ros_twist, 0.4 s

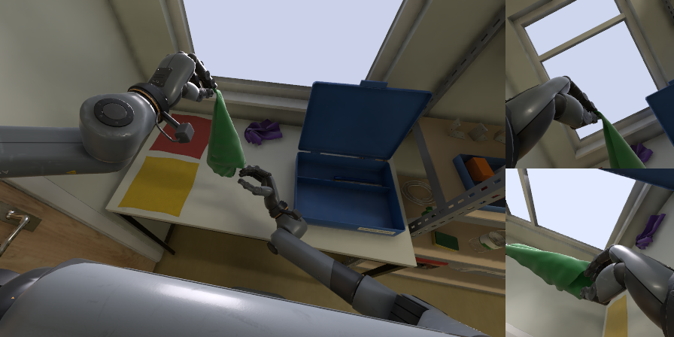R 465 99 1008, 0 93 38, 100 -1 1, 22, tips 16 27 124, 25 66 125, 6 66 125, -14 66 121. L 497 174 1296, 65 -26 -72, -75 -1 -67, 0, tips 17 -38 125, 24 -52 125, 6 -52 125, -13 -48 121. Base. Head 10 56. Camera 120 12 1579, 55 10 -83, 17 -99 0

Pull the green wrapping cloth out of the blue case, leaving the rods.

right_twist: {linear: {x: -0.010, y: 0.038, z: 0.037}, angular: {x: 0.00, y: 0.00, z: 0.00}}
right_gripper: {position: 0.022}
right_thumb: {thumb_x: 0.000, thumb_y: 0.000, thumb_z: 0.000}
right_index: {index_x: 0.000, index_y: 0.000, index_z: 0.000}
right_middle: {middle_x: 0.000, middle_y: 0.000, middle_z: 0.000}
right_ring: {ring_x: 0.000, ring_y: 0.000, ring_z: 0.000}
left_twist: {linear: {x: 0.000, y: 0.000, z: 0.000}, angular: {x: 0.00, y: 0.00, z: 0.00}}
left_gripper: {position: 0.000}
left_thumb: {thumb_x: 0.000, thumb_y: 0.000, thumb_z: 0.000}
left_index: {index_x: 0.000, index_y: 0.000, index_z: 0.000}
left_middle: {middle_x: 0.000, middle_y: 0.000, middle_z: 0.000}
left_ring: {ring_x: 0.000, ring_y: 0.000, ring_z: 0.000}
cmd_vel: {linear: {x: 0.000, y: 0.000}, angular: {z: 0.000}}
head: {pan: 0.00, tilt: 0.00}
